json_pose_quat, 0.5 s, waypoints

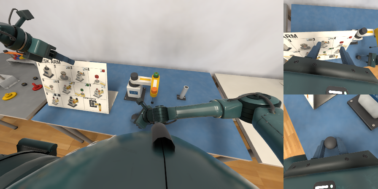R 352 93 28, 23 60 -76, 94 -35 0, 37. L 433 405 315, 59 -17 -79, -27 -96 0, 61. Base. Head 9 49. Camera 106 12 530, 64 10 -76, 16 -99 0
{"right": {"position": [0.352, 0.093, 0.028], "rotation": [0.196, -0.773, -0.534, -0.283], "gripper": 0.037}, "left": {"position": [0.433, 0.405, 0.315], "rotation": [0.045, 0.937, -0.129, 0.323], "gripper": 0.061}, "base": [0.000, 0.000, 0.000], "head": [0.160, 0.860]}

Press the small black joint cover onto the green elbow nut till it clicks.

{"right": {"position": [0.353, 0.092, 0.136], "rotation": [0.165, -0.819, -0.457, -0.304], "gripper": 0.000}}
